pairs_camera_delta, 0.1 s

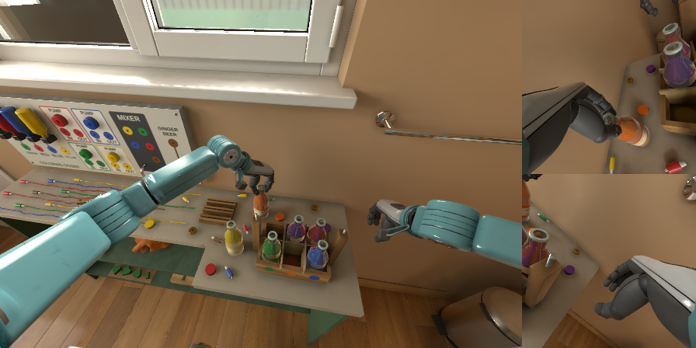R 317 153 546, 0 72 69, 14 -69 71, 35, tips 15 22 124, 21 72 125, 4 72 125. L 3 53 665, 0 73 69, -84 38 -40, 18, tips 15 -29 124, 21 -61 126, 3 -62 125. Base. Camera 640, 0 -72 -69

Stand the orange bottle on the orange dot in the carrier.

R: position x=+0 y=+0 z=+0 grip=+1 thumb thumb_x=+0 thumb_y=+0 thumb_z=+0 index index_x=+0 index_y=+0 index_z=+0 middle middle_x=+0 middle_y=+0 middle_z=+0 | L: position x=+3 y=-21 z=-26 rotation rx=+0.2 ry=+0.1 rz=-0.1 grip=-15 thumb thumb_x=+2 thumb_y=-16 thumb_z=-5 index index_x=-1 index_y=+11 index_z=-4 middle middle_x=+0 middle_y=+5 middle_z=-2 | base forward=+0 left=+0 turn_left=+0.0
